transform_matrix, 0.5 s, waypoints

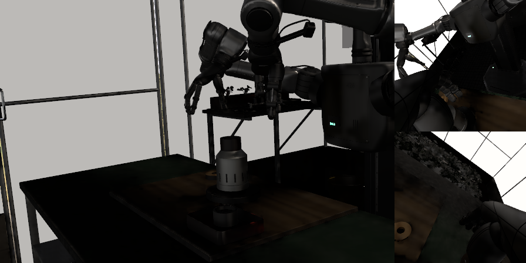R 559 -130 206, 0 0 -100, 100 0 0, 104, tips 9 -10 133, 25 112 135, 7 113 135, -11 113 131. L 594 330 240, 0 0 -100, 51 86 0, 85, tips 10 0 133, 25 -102 135, 7 -101 135, -11 -44 71. Camera 1082 1141 351, -35 -92 -16, -93 36 -6
right matrix: -0.001 1.000 -0.002 0.559 1.000 0.001 -0.002 -0.130 -0.002 -0.002 -1.000 0.206; gripper: 0.104; thumb: 0.009 -0.010 0.133; index: 0.025 0.112 0.135; middle: 0.007 0.113 0.135; ring: -0.011 0.113 0.131
left matrix: -0.862 0.507 0.001 0.594 0.507 0.862 0.001 0.330 0.000 0.001 -1.000 0.240; gripper: 0.085; thumb: 0.010 0.000 0.133; index: 0.025 -0.102 0.135; middle: 0.007 -0.101 0.135; ring: -0.011 -0.044 0.071

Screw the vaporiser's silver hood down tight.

done
